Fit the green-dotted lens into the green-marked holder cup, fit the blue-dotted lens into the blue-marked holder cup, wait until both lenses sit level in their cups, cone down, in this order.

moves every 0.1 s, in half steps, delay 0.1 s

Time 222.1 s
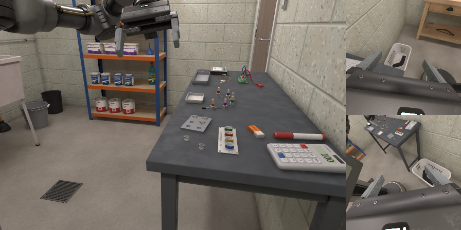C522 R401498250558556559566509425110e300481215 L485513369506556417402517504110e438500466

hold
L503506505500496500500
L508514511500488502500
L515524519499478504500
L522534526497468506500
L525542530497464506500
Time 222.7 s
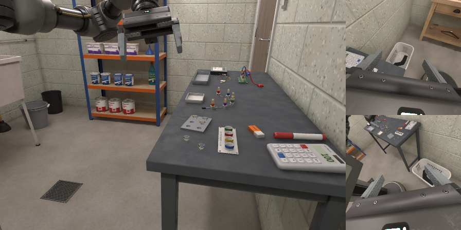C522 R401498250558556559566509425110e300481215 L488518373517555418402515489110e432503468

L525546532499462506460
L527546531499462506460
L528546529499462506460e471534501
L526546527499462506460
L526548527499462506460
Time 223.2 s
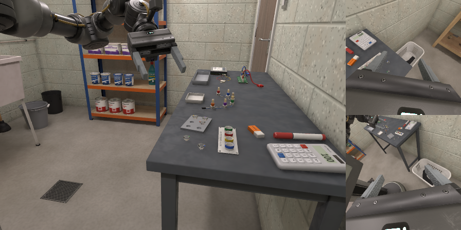C522 R401498250558556559566509425110e300481215 L495530380540556428410509457070e424511469

L526548527497462506470
L526548525497462504500
L527550521499462506500
L525552518499462506500e498532489
L526552516499462506500e502538486
